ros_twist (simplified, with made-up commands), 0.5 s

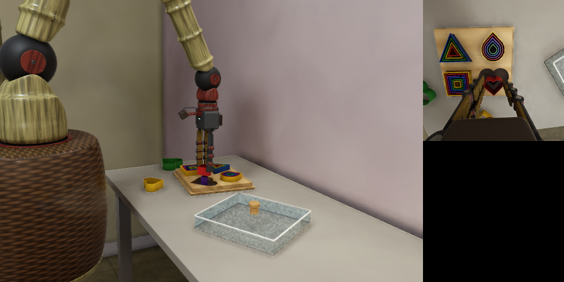R 552 31 84, 0 0 -100, -18 -98 0, 46. Base. Camera -90 -1054 446, 51 83 -22, 86 -52 2

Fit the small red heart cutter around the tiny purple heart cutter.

twist: {linear: {x: 0.001, y: -0.003, z: -0.045}, angular: {x: 0.00, y: 0.00, z: 0.00}}
gripper: {position: 0.044}
cmd_vel: {linear: {x: 0.000, y: 0.000}, angular: {z: 0.000}}
